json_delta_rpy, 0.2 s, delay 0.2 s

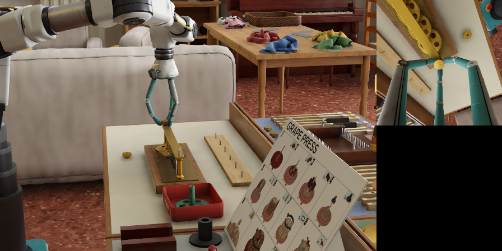R 541 -90 110, 0 0 -100, -33 94 0, 21, tips 0 -18 199, 15 9 199, -13 10 199. Camera 84 -1965 616, 26 93 -26, 96 -28 -2

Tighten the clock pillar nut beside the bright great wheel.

{"arm": {"position": {"x": 0.4, "y": -0.2, "z": -0.9}, "rotation": {"roll": 0.1, "pitch": 0.0, "yaw": -2.9}, "grip": 0.04}}
